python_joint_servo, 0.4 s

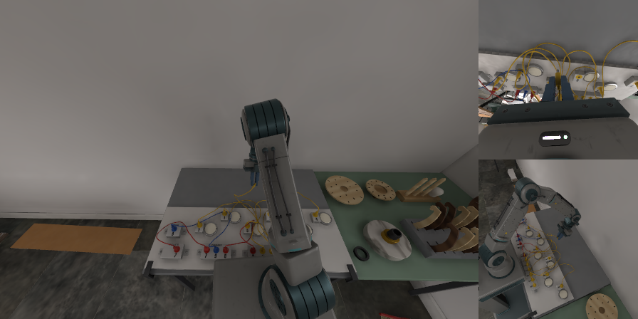R joints -16 40 -19 101 17 68 -17, 489 34 151, -43 8 -90, 6 -99 -11, 11. Torso joints 569. Base. Camera 6 144 784, 72 -5 -69, -7 -100 0
arm.servo_j([-0.279, 0.700, -0.334, 1.755, 0.298, 1.187, -0.292])
arm.gripper.move(0.011)
torso.move(0.569)
base.move(0.000, 0.000, 0.000)

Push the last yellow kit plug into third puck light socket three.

arm.servo_j([-0.222, 0.824, -0.397, 1.772, 0.262, 1.286, -0.277])
arm.gripper.move(0.001)
